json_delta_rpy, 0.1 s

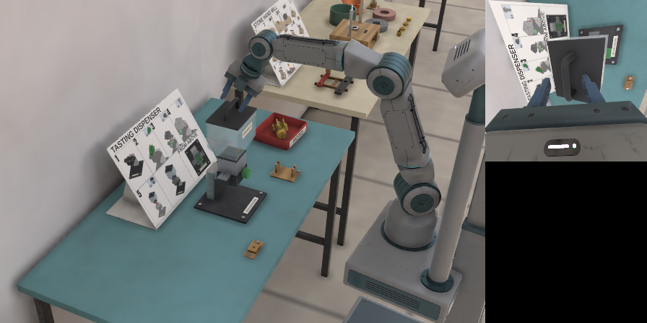R 619 103 1141, 43 6 -90, -90 -10 -43, 55. Base. Camera -285 1510 2092, 43 -70 -57, -85 -53 0

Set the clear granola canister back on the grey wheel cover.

{"arm": {"position": {"x": -5.5, "y": -1.4, "z": 16.0}, "grip": 0.86}}
